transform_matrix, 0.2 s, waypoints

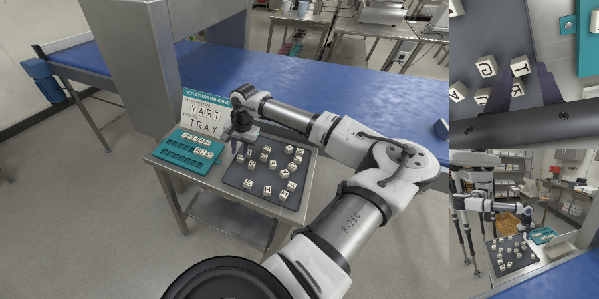R 731 -37 56, 1 0 -100, 40 92 1, 33. Base. Head 2 46. Camera 251 3 560, 70 2 -72, 3 -100 0
matrix: -0.918 0.396 0.012 0.731 0.396 0.918 0.003 -0.037 -0.010 0.007 -1.000 0.056; gripper: 0.033
base: 0.000 0.000 0.000
head: 0.031 0.799

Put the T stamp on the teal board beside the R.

matrix: -0.956 0.292 0.012 0.730 0.292 0.956 0.006 -0.045 -0.009 0.009 -1.000 0.049
